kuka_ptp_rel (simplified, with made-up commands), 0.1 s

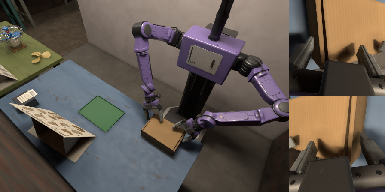R joints 123 20 19 113 -64 12 42, 504 -93 89, 35 53 -77, 22 -85 -48, 94. L joints 81 53 73 113 -103 -38 71, 503 90 90, 35 -51 -78, -20 -86 47, 94. Torso joints 774. Base. Camera 1029 174 1017, -53 -36 -77, -58 82 2

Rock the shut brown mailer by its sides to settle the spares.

R: PTP_REL {A1 0.29, A2 0.14, A3 0.04, A4 0.19, A5 -0.08, A6 -0.21, A7 0.20}
L: PTP_REL {A1 1.43, A2 -1.75, A3 -0.40, A4 -1.05, A5 3.49, A6 -3.94, A7 1.64}
SET_torso({t1 -1.6})
